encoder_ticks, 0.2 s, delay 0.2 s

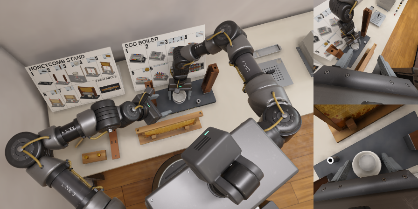R joints 79 26 -125 83 -48 17 4, 452 -212 53, -31 21 -93, 58 82 0, 91. L joints 95 22 -92 129 -45 -9 105, 381 -52 377, 0 -69 -72, -100 0 0, 74. Torso joints 855. Base. Camera 117 111 1284, 29 -15 -95, -59 -81 -5
2950,2339,621,2987,1503,2242,2092,91,3133,2300,1006,3520,1533,1946,3248,74,855,0,0,2048

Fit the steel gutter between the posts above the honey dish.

3012,2371,659,3066,1458,2240,2160,97,3133,2300,1006,3521,1534,1946,3248,74,855,0,0,2048
